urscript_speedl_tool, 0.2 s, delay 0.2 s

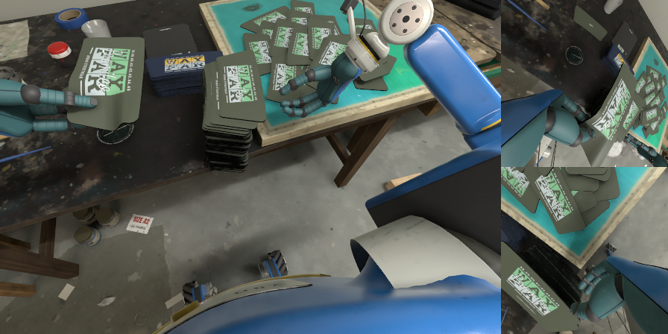R 75 348 374, -96 21 -21, 20 98 4, 27, tips 15 26 125, 21 68 125, 4 68 125. L -221 234 236, 93 23 30, 32 -90 -29, 0, tips 15 -39 124, 22 -51 125, 5 -53 125. Base. Head -19 59. Camera 520, 0 86 51, 100 0 0

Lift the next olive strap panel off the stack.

speedl(in_tool([0.000, 0.004, 0.006, 0.00, 0.00, 0.00]), a=5) # right
rq_move(184) # right
set_thumb([0.000, 0.000, 0.000]) # right
set_index([0.000, 0.000, 0.000]) # right
set_middle([0.000, 0.000, 0.000]) # right
speedl(in_tool([0.009, -0.003, -0.043, 0.03, 0.02, -0.03]), a=5) # left
rq_move(255) # left
set_thumb([0.000, 0.000, 0.000]) # left
set_index([0.000, 0.000, 0.000]) # left
set_middle([0.000, 0.000, 0.000]) # left
set_base([0.000, 0.000, 0.00])
set_head([0.00, 0.00])
